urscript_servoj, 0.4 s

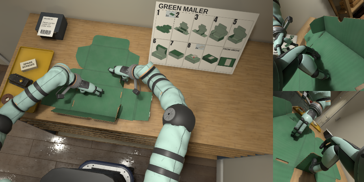R joints 97 37 -122 63 10 37 69, 599 -60 56, 6 25 -97, 30 92 26, 26, tips 15 13 90, 13 66 91, 5 36 63. L joints 53 29 -41 79 101 -84 -22, 512 52 14, 0 0 -100, -7 100 0, 56, tips 12 -3 105, 18 -71 105, 3 -72 104. Torso joints 260. Base. Camera 214 -200 950, 34 5 -94, 14 -99 0
servoj([1.6865, 0.6416, -2.1264, 1.1002, 0.1733, 0.6469, 1.2056]) # right
rq_move(173) # right
set_thumb([0.015, 0.013, 0.090]) # right
set_index([0.013, 0.066, 0.091]) # right
set_middle([0.005, 0.036, 0.063]) # right
servoj([0.9232, 0.5066, -0.7129, 1.3721, 1.7628, -1.4585, -0.3817]) # left
rq_move(79) # left
set_thumb([0.012, -0.003, 0.105]) # left
set_index([0.018, -0.071, 0.105]) # left
set_middle([0.003, -0.072, 0.104]) # left
set_torso([0.260])
set_base([0.000, 0.000, 0.0000])

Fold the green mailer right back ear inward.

servoj([1.7775, 0.4085, -2.3288, 0.9553, 0.1270, 0.6574, 1.4487]) # right
rq_move(165) # right
set_thumb([0.015, 0.010, 0.091]) # right
servoj([0.9160, 0.4943, -0.7255, 1.3487, 1.7401, -1.4530, -0.3949]) # left
rq_move(70) # left
set_thumb([0.013, -0.004, 0.105]) # left
set_index([0.018, -0.074, 0.106]) # left
set_middle([0.003, -0.075, 0.105]) # left
set_base([0.000, 0.000, -0.0003])
